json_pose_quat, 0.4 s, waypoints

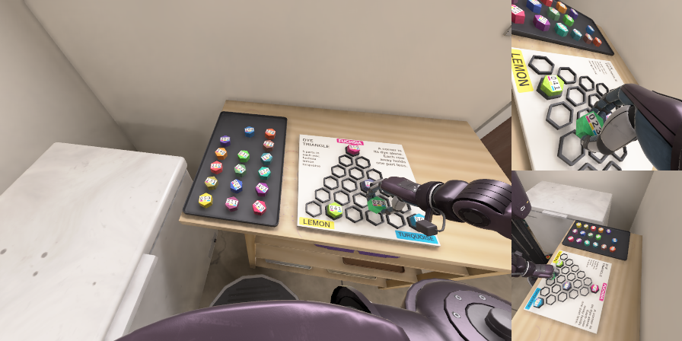R 313 -343 925, 1 0 -100, 95 32 0, 31, tips 13 17 104, 20 60 106, 5 61 105, -9 36 47, -18 35 43. Base. Camera 121 -9 1385, 57 -4 -82, -8 -100 0
{"arm": {"position": [0.313, -0.343, 0.925], "rotation": [0.003, 0.582, 0.814, 0.001], "gripper": 0.031, "thumb": [0.013, 0.017, 0.104], "index": [0.020, 0.060, 0.106], "middle": [0.005, 0.061, 0.105], "ring": [-0.009, 0.036, 0.047], "little": [-0.018, 0.035, 0.043]}, "base": [0.000, 0.000, 0.000]}

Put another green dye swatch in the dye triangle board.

{"arm": {"position": [0.314, -0.343, 0.925], "rotation": [0.002, 0.582, 0.813, 0.000], "gripper": 0.016, "thumb": [0.014, 0.031, 0.102], "index": [0.019, 0.052, 0.104], "middle": [0.005, 0.055, 0.103], "ring": [-0.009, 0.036, 0.046]}, "base": [0.000, -0.001, -0.038]}
